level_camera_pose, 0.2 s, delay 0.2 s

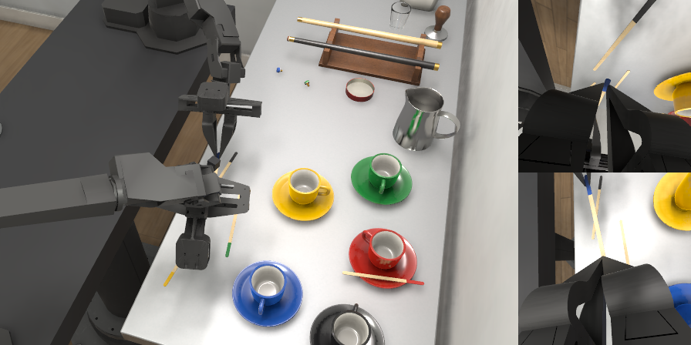R -85 742 499, 3 89 45, 100 1 -8, 0. L -75 756 621, -7 81 -58, 99 0 -12, 5. Camera 835, 0 80 60, 100 0 0
R479685375503589545600501492000 L481689405493581442599500488005

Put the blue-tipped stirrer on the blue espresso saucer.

R479686374505583555600500492018 L481689405493581442599500488000
